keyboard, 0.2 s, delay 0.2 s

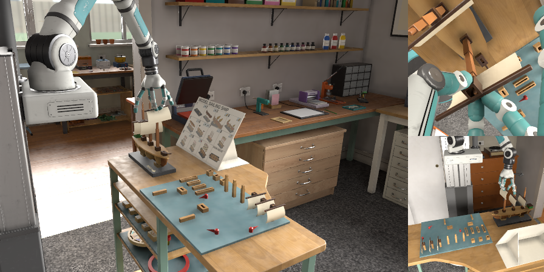R -205 397 1603, 12 99 -3, 52 -9 -85, 16, tips 0 -20 147, 89 -29 145, 8 11 145, -8 11 146, -89 -29 145. Base. Camera 703, 0 31 95, 100 -2 0

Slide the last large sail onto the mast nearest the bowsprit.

> f6 x15
